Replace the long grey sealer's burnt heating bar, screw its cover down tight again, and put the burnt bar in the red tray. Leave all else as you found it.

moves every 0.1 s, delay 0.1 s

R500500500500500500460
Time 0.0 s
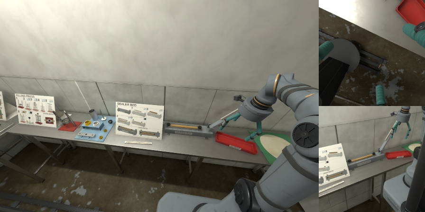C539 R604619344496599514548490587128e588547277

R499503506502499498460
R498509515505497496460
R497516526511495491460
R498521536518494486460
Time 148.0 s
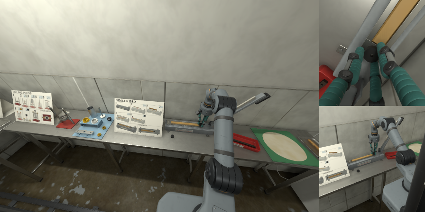C539 R590673402500600500416500555028e578581347

R500500500500560500500
R500500500500560500500
R500500500500560500500
R500500500500560500500
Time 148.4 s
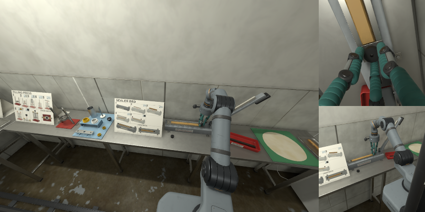C539 R590673402500600500480500598028e577581348

R500500500500559500500
R500500500500560500500
R500500500500560500500
R500500500500560500500
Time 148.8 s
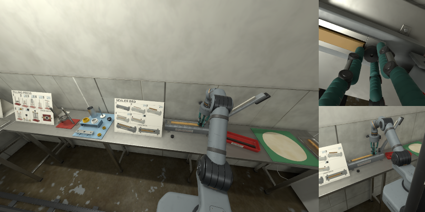C539 R590673402500600500571500570028e574581348

R500500500500560500500
R500500500500560500500
R500500500500559500500
R500500500500555500500
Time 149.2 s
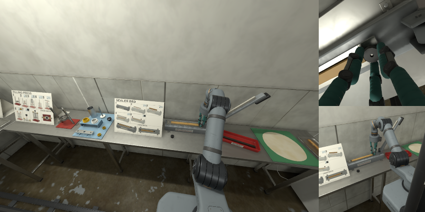C539 R590673402500600500600500499028e573582348

R500500500500535500500
R500500500500513500500
hold
hold
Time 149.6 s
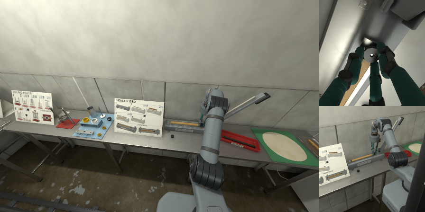C539 R590673402500600500591500458028e571582349

R500500500500496500510
R500500500500489500507
R500500500500470500500
R500500500500451500500
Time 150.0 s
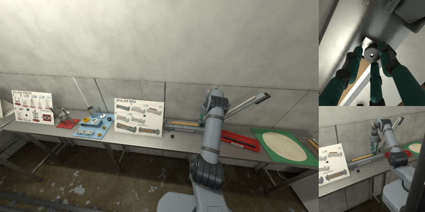C539 R590673402500600500598500479035e572582349

R500500500500442500500
R500500500500440500500
R500500500500440500500
R500500500500440500500
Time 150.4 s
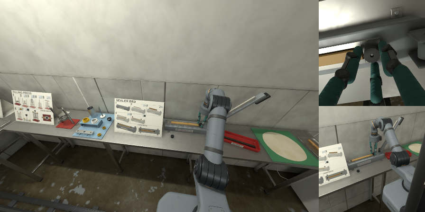C539 R590673402500600500585500553035e573581348

R500500500500440501500
R500500500500440501500
R500500500500441500500
R500500500500441500500
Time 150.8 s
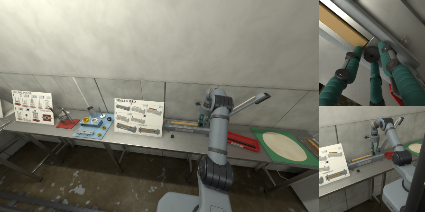C539 R590673402500600500501500600035e575581348

R500500500500440500500
R501500500500440501500
R500500500500440501500
R500500500500441500500
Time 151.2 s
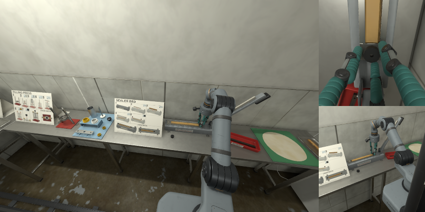C539 R590673402500600500423500564035e577581347

R500500500500441500500
R500500500500440500500
R500501500500440500500
R500500500500440500500
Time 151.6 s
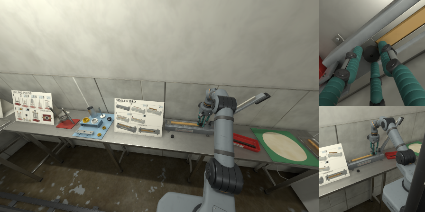C539 R590673402500600501402500481035e579581347

R500500500500440500500
R500500500499440500500
R500500500499440500500
R500500500500440500500
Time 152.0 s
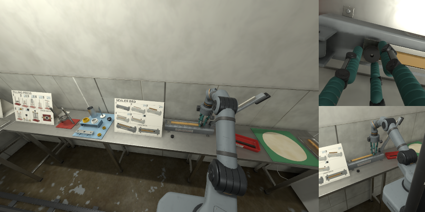C539 R590673402500600500454500411035e580582346

R500500499500440500500
R500500499500441500500
R500500500500441500500
R500500501500445500500
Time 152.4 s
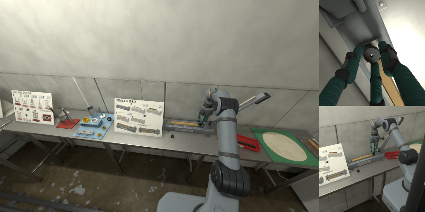C539 R590673402500600501540500408035e581582346

R500500500500465500500
R500500500500487500500
hold
hold
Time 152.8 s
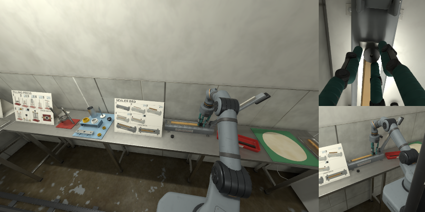C539 R590673402500600501566500425035e581583346

R500500500500504500487
R500500500500511500500
R500500500500530500500
R500500500500549500500e501502500
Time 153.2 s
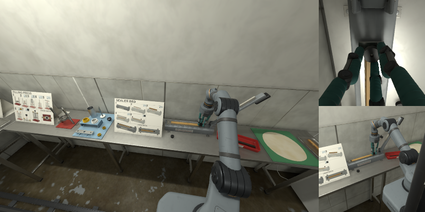C539 R590673402500600501549500413029e581582346

R500500500500559500500
R500500500500560500493
R500500500500560500500
R500500500500560500500
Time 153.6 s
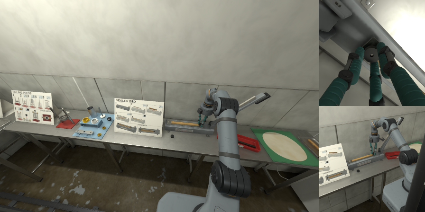C539 R590673402500600500475500403028e581582346

R500500500500560500500
R500500500500560500500
R500500500500560500500
R500501500500560500500
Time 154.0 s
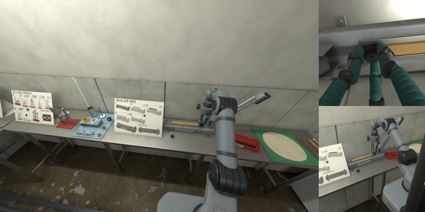C539 R590673402500600500405500470028e579582347

R500501500500560500500
R500501500500560500500
R500501500500559500500
R500501500500560500500
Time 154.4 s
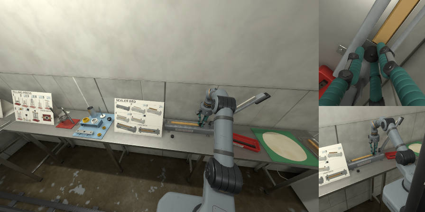C539 R590673402500600500417500555028e578581347

R500501500500560500500
R500501500500560500500
R500501500500559500500
R500501500500559500500
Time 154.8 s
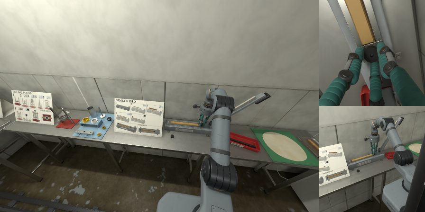C539 R590673402500600500490500600028e576581348

R500501500500560500500
R500501500500560500500
R500501500500560500500
R500501500500560500500
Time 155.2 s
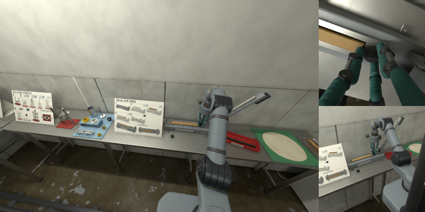C539 R590673402500600500571500570028e574581348

R500501500500560500500
R500501500500559500500e498501501
R500501500500559500500
R500501500500556500500
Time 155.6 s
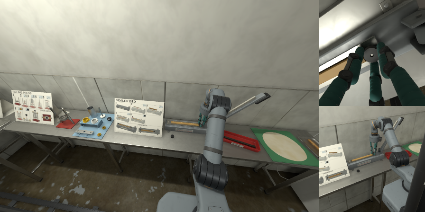C539 R590673402500600501599500489028e573581348

R500501500500535500500
R500501500500513500500
hold
hold
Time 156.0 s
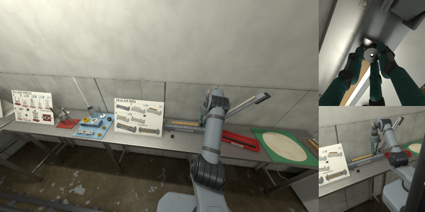C539 R590673402500600501591500458028e572582348

R500501500500499500520
hold
hold
R500499501500500500500
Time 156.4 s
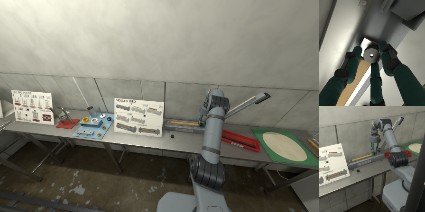C539 R590674402500600500591500458045e572582348

hold
R500500500
R500499499
R499492500500498500500
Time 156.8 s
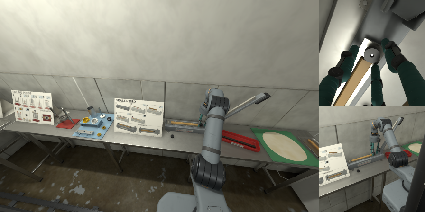C539 R590673402500600500591500458048e572582348

R498485500500495500500
R494484499502485501500
R489488497505474502500
R483492496510463504500
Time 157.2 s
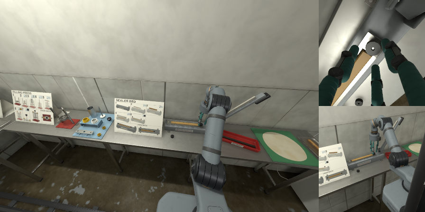C539 R588668401499600503596502473048e571579347

R479495496515457505500
R479497496518454505500
R479498495520453503500
R479498496520454501500
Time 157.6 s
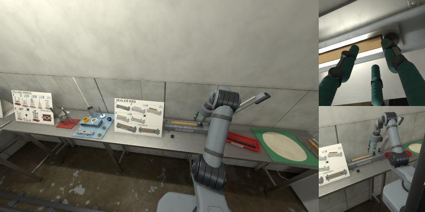C539 R578666399483596523589505546048e572566335

R479498496520456499500
R479499496521457497500e514491488
R479499495521457495500
R479499494521456493500
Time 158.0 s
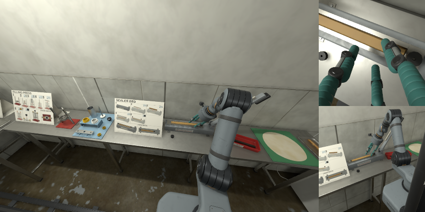C539 R569666397469588535542480588048e576562330

R477499494522455492500
R476500494522455489500
R478500494521456487500
R478500494520456485500
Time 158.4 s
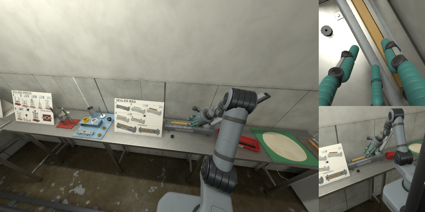C539 R560666394458583538477450584048e577561329

R478500493519456484500
R477500493517456482500
R478501493515456481500
R478501493513456480500
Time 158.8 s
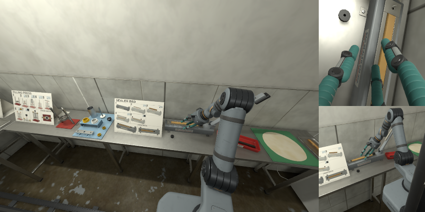C539 R550666391457585531422447534048e572560329

R480501493512456480500
R480500493510455479500
R480501492508455479500
R480502493505455479500
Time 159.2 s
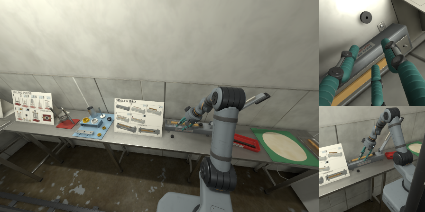C539 R542666388467592520409474468048e563559329

R481502493503454479500
R482504493500454479500
R482508493498454480500
R483513493497457483500
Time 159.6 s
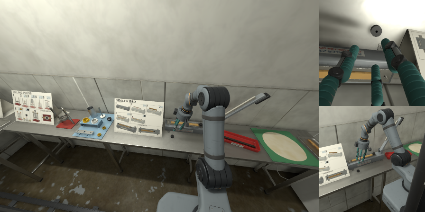C539 R534668384488599506448499415048e550561332

R485518494496462487500
R489524496498471492500
R492528498499480497500
R496524498500490499500
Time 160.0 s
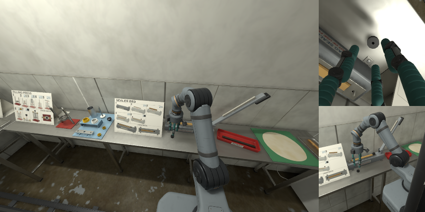C539 R529677382500600500491500400048e541567338

R499516499
R499507499
R500502500500500501500
R500500500
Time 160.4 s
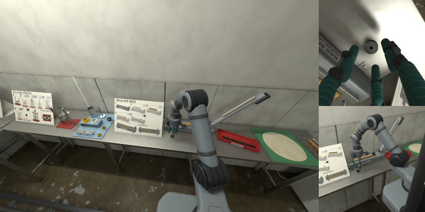C539 R528682382500600500494500400048e540569340

hold
R500501500500500500491
R500509501
R501519502
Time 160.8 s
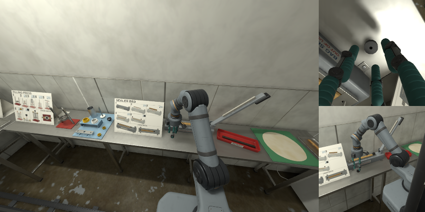C539 R528682382500600500494500400047e540569340

R501522502
R501517501
R500509500
R500503499
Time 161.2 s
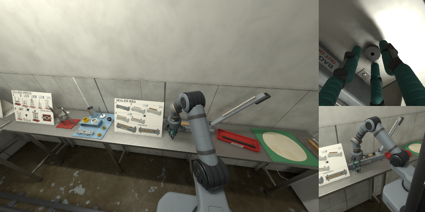C539 R528690383500600500494500400039e540573344

hold
R500500500
R500500500500500500483
hold
hold
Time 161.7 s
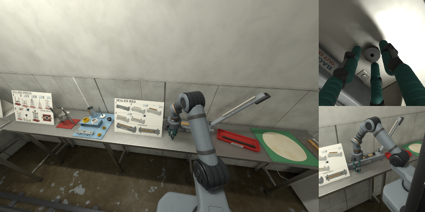C539 R528691383500600500494500400037e539574344

hold
hold
hold
R500500500500500500492
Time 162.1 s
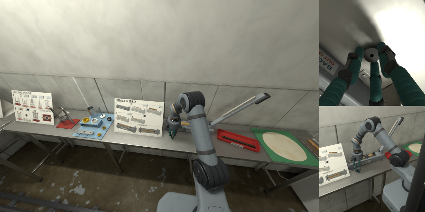C539 R528691383500600500494500400029e539574344

R500492500
R500481501
R499466503500497500500
R498455506500492500500
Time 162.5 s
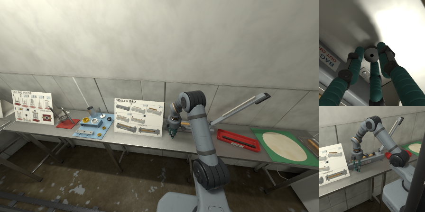C539 R528685383500600500495500400029e540569341

R496454512500482499500
R493460520499472499500
R490474529499462500500
R489486535500455500500
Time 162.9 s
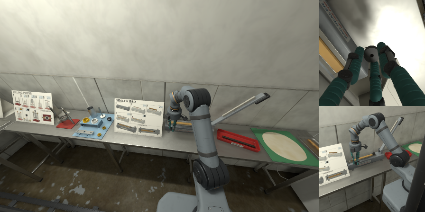C539 R526667390500600500526500403029e540568340

R489495535500454500500
R489499532501456500500
R490501528501462500500
R493501522501470500500
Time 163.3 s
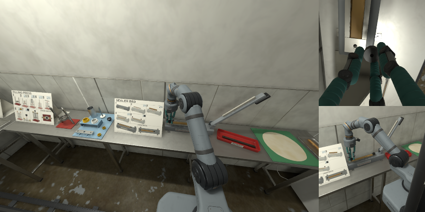C539 R521664403500600500580500439029e536580349

R496503514501482500500
R498505507501492500500
R499504503500497500500
R499502501500499500500
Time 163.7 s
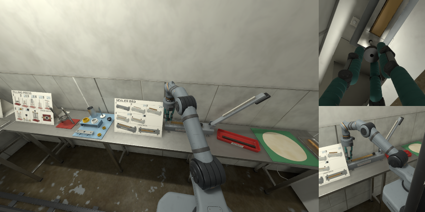C539 R520666408500600500591500460029e535585352

hold
R500500500
hold
R502501501
R503503501
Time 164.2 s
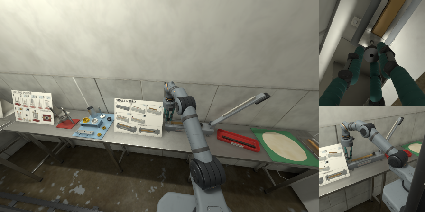C539 R519666409500600500592500460029e535585352

R504504501
R504504502
R503504501
R502504501
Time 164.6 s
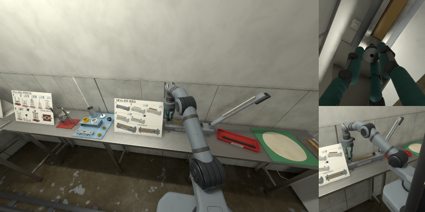C539 R521668409500600500592500460029e536586353

R500505500
R500505500
R500505500
R500505500
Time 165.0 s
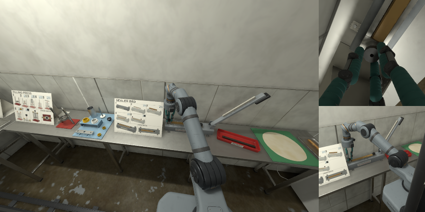C539 R521670409500600500592500460029e536587353

R500505500
R500505500
R500505500
R500505500
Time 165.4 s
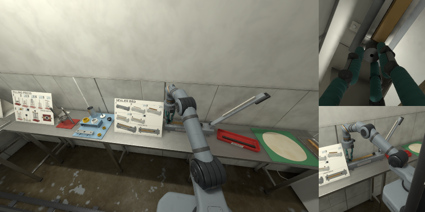C539 R521672409500600500592500460029e536587353

hold
hold
R500502500500504500500
R500502500500511500500
